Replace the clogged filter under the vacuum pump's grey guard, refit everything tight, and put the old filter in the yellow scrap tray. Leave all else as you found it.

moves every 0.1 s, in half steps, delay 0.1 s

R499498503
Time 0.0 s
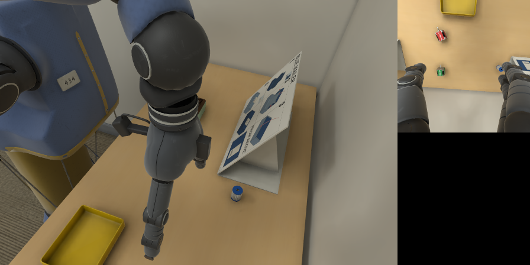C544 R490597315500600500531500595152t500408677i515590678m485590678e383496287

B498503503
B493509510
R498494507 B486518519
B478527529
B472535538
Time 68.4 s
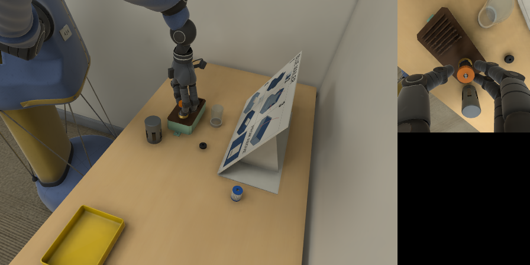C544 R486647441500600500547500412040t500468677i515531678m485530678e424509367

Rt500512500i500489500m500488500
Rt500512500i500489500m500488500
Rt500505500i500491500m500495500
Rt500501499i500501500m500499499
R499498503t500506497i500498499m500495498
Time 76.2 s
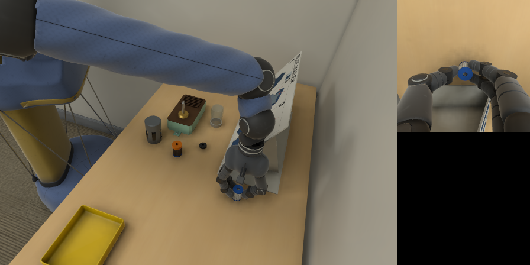C544 R531660362500600500408500540018t500479676i515518677m485521677e427535349

R484388504m500490497e478460510
R468376506e463458503
R447388512e450464493
R418424521
R395458534
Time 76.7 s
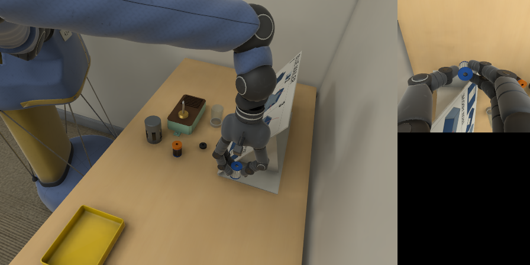C544 R525633363501600500408501539017t500479676i515517677m485521678e416525349

R397484561e431470488
R415494590e452424531
R433496616e475422546
R445496626e495458532
R458500625e512482519
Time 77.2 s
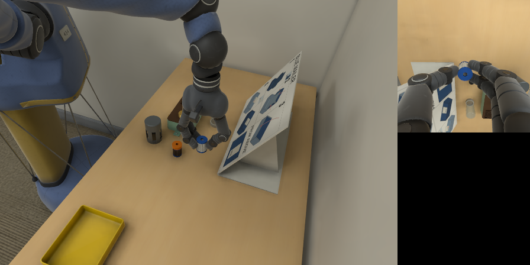C544 R502628382501600499408502539018t500479676i515518677m485521677e399513350

R467500626
R471500631e535496519
R472498635e541502519
R474498630
R477498624
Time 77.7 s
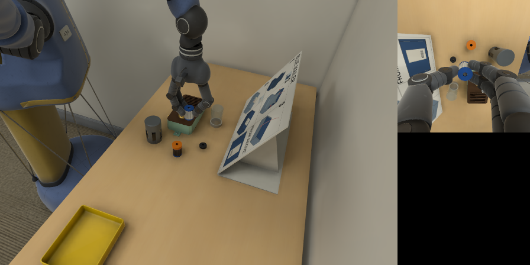C544 R492628415501600498408501540018t500479676i515518677m485521677e405508357

R478502605
R483504579
R488510552
R492512529
R494508513
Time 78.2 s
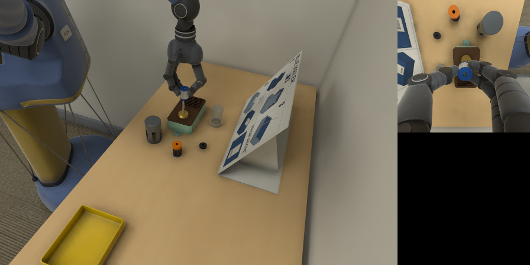C544 R488629439500600499408501540018t500479676i515518677m485521677e414502367

hold
R497498503502500499500
hold
R499498503
R498506501
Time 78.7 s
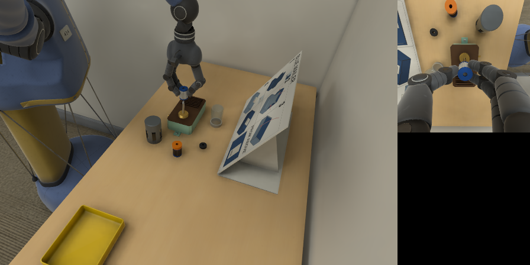C544 R487630440500600500408500540018t500479676i515518677m485521677e415503367

R498514501
R496520501
R496522501
R498530501
R499538503
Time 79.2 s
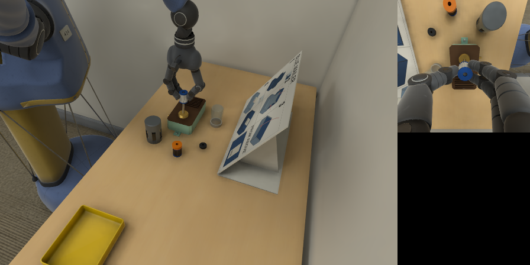C544 R487635440500600500408500539018t500479676i515518677m485521677e417505366

R499546503
R499546503
R497536503
R497522503t500508497i500494498m500492497
Rt500503499i500498499m500497499e509516490
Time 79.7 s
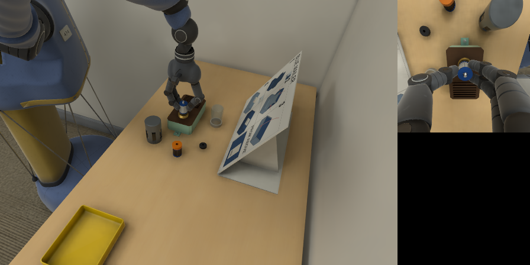C544 R487647440500600500408500540018t500479676i515518677m485521678e423509366

Rt500499500i500501500m500501500
R499498503t500498500i500502500m500503500
Rt500497500i500504500m500504500
Rt500496500i500505500m500504500
Rt500492500i500511500m500507500
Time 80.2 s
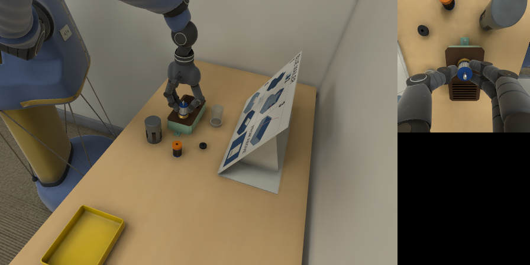C544 R487648440500600500408500540024t500476676i515520677m485523677e424511366

Rt500494500
Ri500506501
Rm500502501
hold
hold
R498486501t500499501
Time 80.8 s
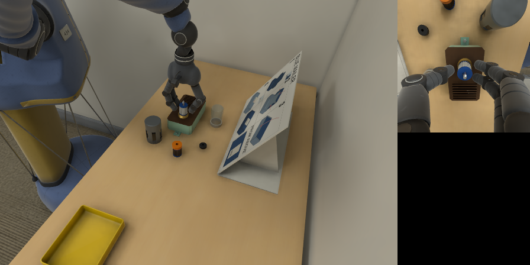C544 R487648440500600500408500540040t500469676i515531678m485531678e424511366

R498470501
R497446503
R496430500
R495428482
R496442461
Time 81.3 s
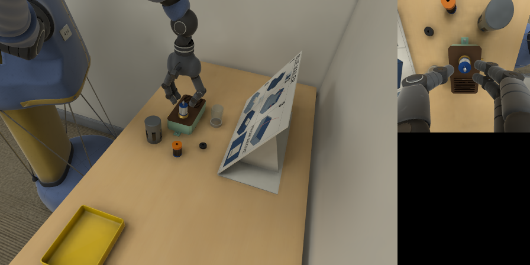C544 R487638440500600500408500540041t500468677i515531678m485531678e418506365

R494464427
R490488401
R488510391e450546436
R488526395e459554438
R491546414
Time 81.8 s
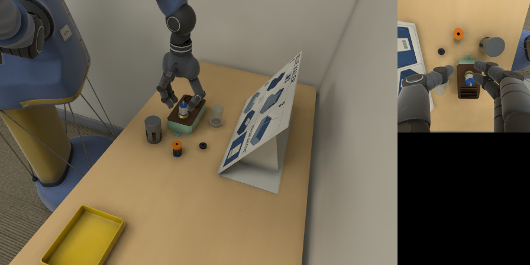C544 R486631419500600501408500539041t500468677i515531678m485531678e403511353

R492560434
R493562460
R495552481
R497538493
R497522499
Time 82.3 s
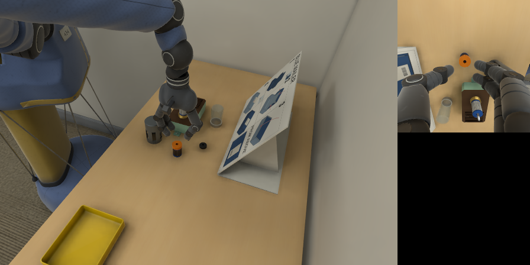C544 R485645404500600501408500540041t500468677i515531678m485531678e400522344

R496508501
hold
hold
hold
R500510500
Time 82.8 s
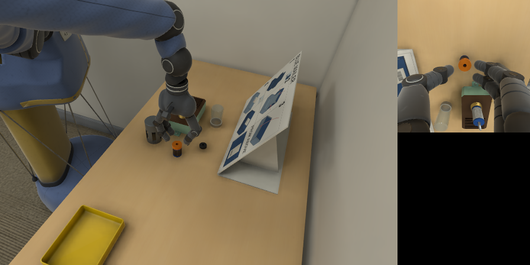C544 R484649403500600500408500540041t500468677i515531678m485531678e401523343

R497522499
R497530497
R497530499
R498522501
R499512503t500505500i500495500m500495500
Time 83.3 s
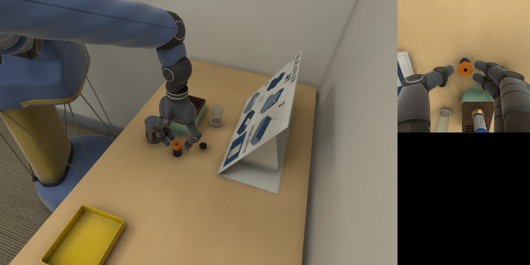C544 R484655403500600500408500540041t500468677i515531678m485531678e403526342

R497504503t500513500i500487500m500487500
R496500501t500513500i500487500m500487500
R498498501t500504499i500497499m500497499
Rt500506497i500496498m500496498
Rt500510495i500493496m500493496
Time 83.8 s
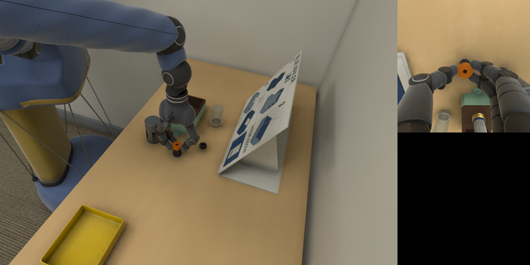C544 R484657403500600500408500540023t500477678i515522679m485522679e404527342

Rt500511496i500492497m500492497
R497494503t500511496i500491497m500491497
R497476503
R498454505
R500424517
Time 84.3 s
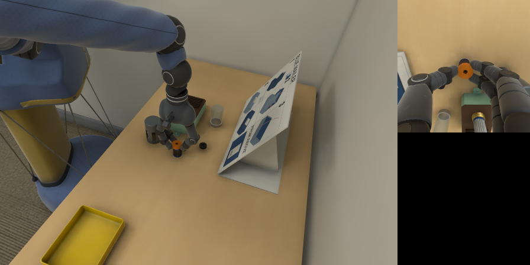C544 R484656403500600500408500540021t500478676i515522678m485521677e404526342

R502404538
R506412573
R509434602
R511462613
R509480614
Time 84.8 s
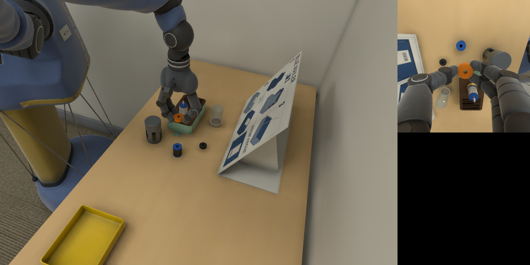C544 R485636417501600500408501540021t500478676i515522678m485521677e404512352

R507496596e554484546
R504504573e544496530
R503510546e532504516
R499512526e521508505
R498506511e509512496
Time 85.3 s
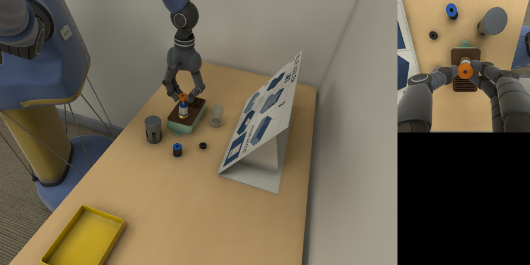C544 R487635439500600499408500540021t500478676i515522678m485521677e417505366

hold
hold
R499498503
hold
hold
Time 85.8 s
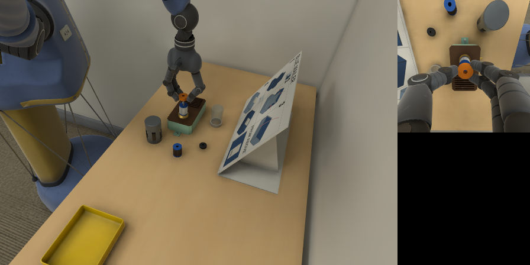C544 R487636440500600500408500540021t500478676i515522678m485521677e418506366

R497504503
R498510505
R500514504
R499516503
R496518501
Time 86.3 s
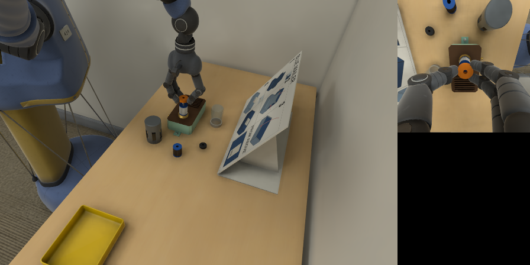C544 R488639441500600500408500540021t500478676i515522678m485521677e419507366

R496520501
R499518503
R499512503t500508497i500493498m500494498
Rt500503499i500498499m500498499
Rt500499500i500501500m500501500
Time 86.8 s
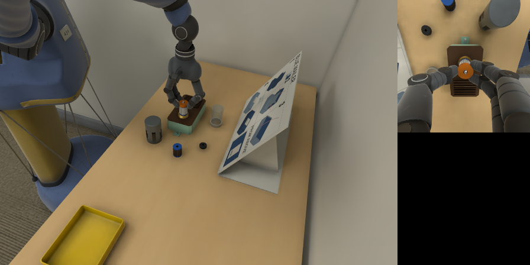C544 R488644441500600500408500540021t500478676i515522678m485521677e422509366

Rt500498500i500502500m500502500
Rt500497500i500503500m500504500
Rt500496500i500504500m500505500
Rt500493500i500508500m500508500
Ri500505500m500506500
hold
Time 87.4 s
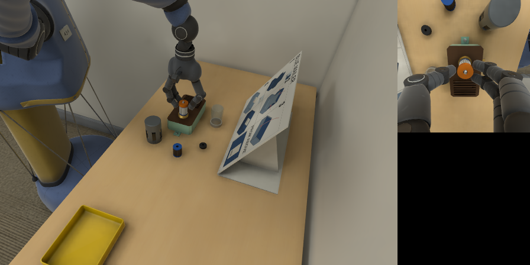C544 R488644441500600500408500540036t500471676i515529678m485528677e422509366

hold
Rt500499500
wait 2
R498486501
R498470501500496500500
R498448501500480500500
R501436497500462500500t500503500i500497500m500497500
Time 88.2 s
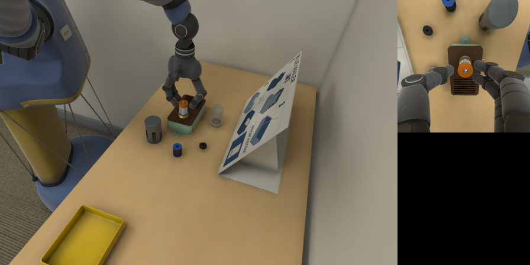C544 R488641440500600500408500539040t500468676i515530678m485531677e420508366

R517442477500446500500t500502500i500499500m500499500
R535462450498436501500t500505499i500496500m500497500
R545488432498430501500t500501500i500500501m500500501e492504490
R547506426498430501500t500504499i500497499m500497499
R545528427500426500500t500499501i500501500m500501500
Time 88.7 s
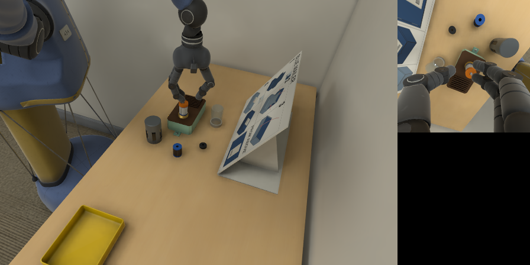C544 R494630431500600500401500489034t500472676i515528678m485529678e414503366

R543548432499420498500t500502500i500497500m500498500
R534568444497420499500t500498501i500501501m500500501
R523580459497422499500
R512578476499432496500i500501500
R505566490499446496500
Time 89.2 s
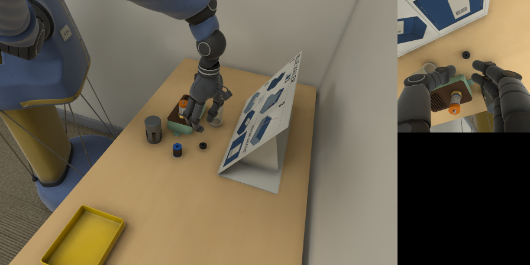C544 R505645415499600500433499426033t500472676i515527678m485528678e420507366

R497548497499462498500
R496530501499474498500
R497514503499486498500
R499504503
hold
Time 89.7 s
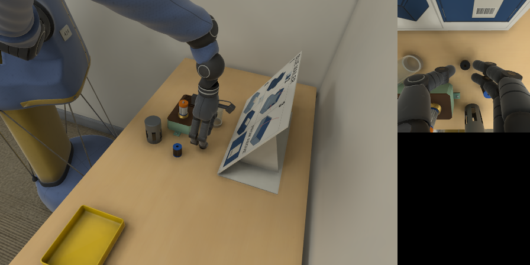C544 R506657413500600500461500408034t500471677i515527678m485528678e425510367

hold
R498508501
R498520501e513524489
R500528500e517528487
R500528500e516522492
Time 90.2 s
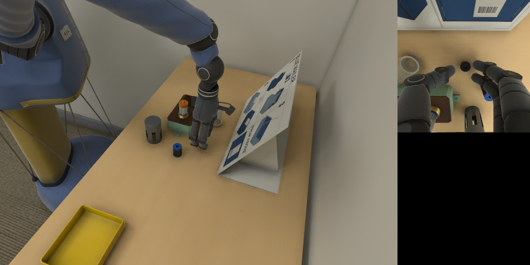C544 R506660413500600500461500408034t500471677i515527678m485528678e426512366

R499520503e514516497
R497510503e509512496
Re505508496
hold
hold
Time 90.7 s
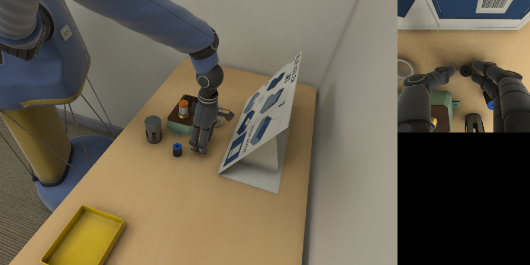C544 R506665413500600500461500408034t500471677i515527678m485528678e428515365

R498500501t500508500i500492500m500491500
Rt500512500i500488500m500488500
Rt500512500i500488500m500488500
R498502501500500500500t500503499i500497499m500497499
Rt500506497i500497498m500495498
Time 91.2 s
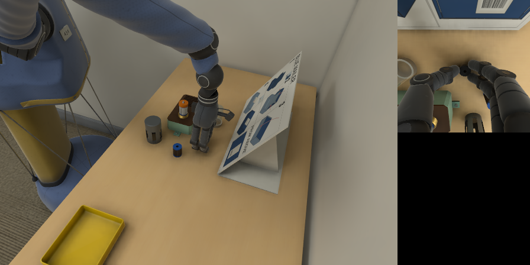C544 R506665413500600500461500408016t500480677i515518679m485519679e428515365

Rt500510495i500494497m500492496
Rt500511496
Ri500493498m500491497
Ri500494498
hold
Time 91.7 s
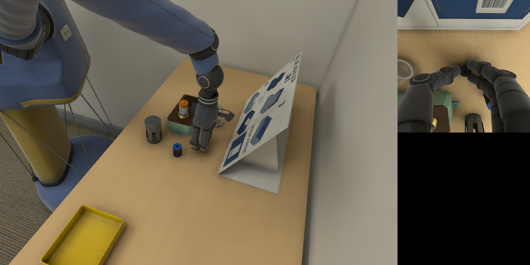C544 R506665413500600500461500408014t500481675i515516677m485519677e428515365

hold
R496482501500496500500
R496460501500486500500
R494428507500462500500e471490485
R490406512500438500500e462480489
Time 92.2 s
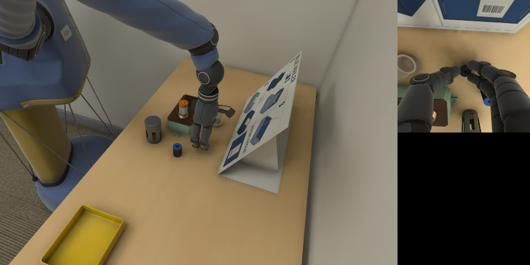C544 R506660413500600500468500405014t500481676i515516677m485519678e426513365

R481396524500424500500e458466501
R471396543498418501500e463468503
R458412563498418501500e470466511
R447436576499418503500e478464521
R444458583499422503500e493488509
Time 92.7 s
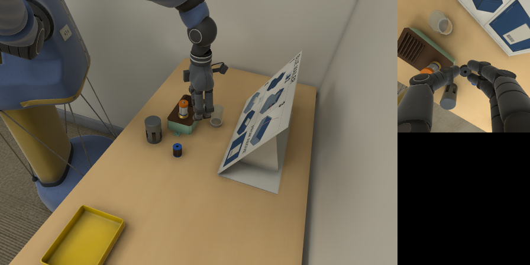C544 R499635423501600500538499408014t500481676i515516677m485519678e415505365

R445478581501430502500e503500503
R453494567501442502500e507496508
R464502552501454502500
R477508535501470502500
R487510518501482502500
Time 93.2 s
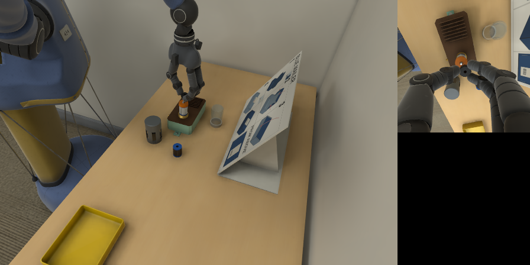C544 R487632440501600499581499441014t500481676i515516677m485519678e414500369

R494506507503490501500
hold
R496498501
hold
hold
R499502503
